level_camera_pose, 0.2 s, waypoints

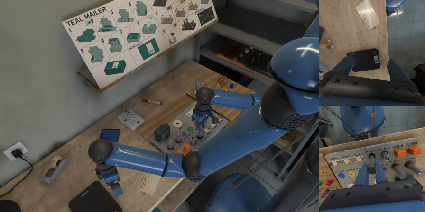R 150 921 705, 0 100 0, -72 0 -69, 22. L -231 835 387, 0 100 0, 40 0 -92, 94. Base. Camera 1880, -5 73 68, 100 7 0
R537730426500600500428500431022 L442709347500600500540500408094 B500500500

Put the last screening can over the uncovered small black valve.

R537731426500600500428500431000
